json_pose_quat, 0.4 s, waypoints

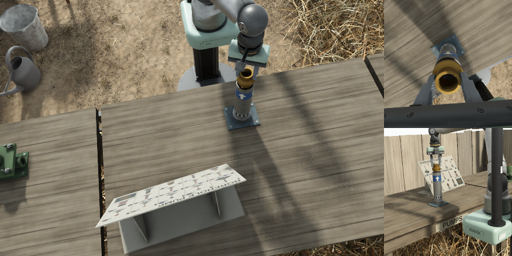R 519 35 280, 0 0 -100, -44 -90 0, 42. Base. Camera 1102 -171 1124, -45 1 -89, 17 98 -8
{"arm": {"position": [0.519, 0.035, 0.280], "rotation": [0.001, -0.974, 0.225, -0.001], "gripper": 0.042}, "base": [0.000, 0.000, 0.000]}

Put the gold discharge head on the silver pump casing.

{"arm": {"position": [0.519, 0.035, 0.267], "rotation": [0.001, -0.974, 0.226, -0.002], "gripper": 0.025}}
